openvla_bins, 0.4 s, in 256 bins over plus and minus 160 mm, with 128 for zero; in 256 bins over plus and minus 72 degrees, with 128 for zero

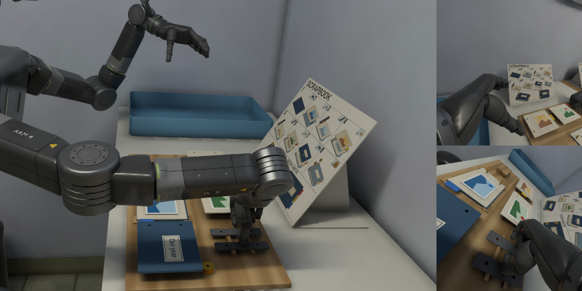R 41 188 931, -9 93 36, -16 -37 91, 20, tips 16 22 106, 17 72 107, 7 43 74, -10 40 66, -21 39 60. L -95 -279 1340, 26 88 -39, -97 24 -10, 96, tips 15 12 123, 21 -106 124, 4 -106 125, -13 -107 122, -28 -104 102. Base. Camera 521, 10 -93 -36

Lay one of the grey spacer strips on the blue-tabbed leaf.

128 128 128 128 128 128 32 129 132 128 128 122 128 128 128 128 128 128 128 128 128 128 128 128 128 128 128 128 255 128 128 128 128 128 128 128 128 128 128 128 128 128 128 128 128 128 128
